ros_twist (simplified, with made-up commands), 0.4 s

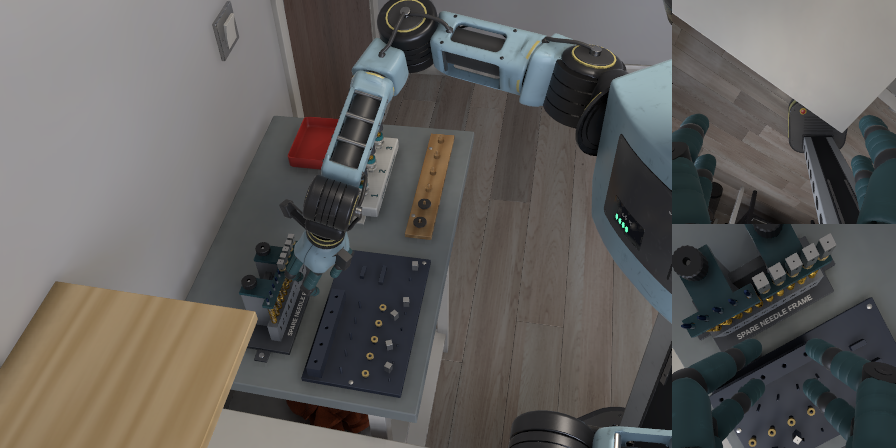R 484 -319 117, 13 -27 -95, -90 -44 0, 33, tips 19 -24 130, 19 24 131, -19 24 131, -19 -24 131. L 442 260 285, 0 0 -100, 0 -100 0, 112, tips 19 66 131, 19 -66 131, -19 -66 131, -19 66 131. Base. Camera 628 460 1072, -16 -66 -73, -93 35 -11

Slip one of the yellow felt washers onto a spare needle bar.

right_twist: {linear: {x: -0.051, y: 0.017, z: -0.037}, angular: {x: -0.11, y: -0.15, z: 1.46}}
right_gripper: {position: 0.032}
right_thumb: {thumb_x: 0.000, thumb_y: 0.000, thumb_z: 0.000}
right_index: {index_x: 0.000, index_y: 0.000, index_z: 0.000}
right_middle: {middle_x: 0.000, middle_y: 0.000, middle_z: 0.000}
right_ring: {ring_x: 0.000, ring_y: 0.000, ring_z: 0.000}
left_twist: {linear: {x: 0.000, y: 0.000, z: 0.000}, angular: {x: 0.00, y: 0.00, z: 0.00}}
left_gripper: {position: 0.112}
left_thumb: {thumb_x: 0.000, thumb_y: 0.000, thumb_z: 0.000}
left_index: {index_x: 0.000, index_y: 0.000, index_z: 0.000}
left_middle: {middle_x: 0.000, middle_y: 0.000, middle_z: 0.000}
left_ring: {ring_x: 0.000, ring_y: 0.000, ring_z: 0.000}
cmd_vel: {linear: {x: 0.000, y: 0.000}, angular: {z: 0.000}}
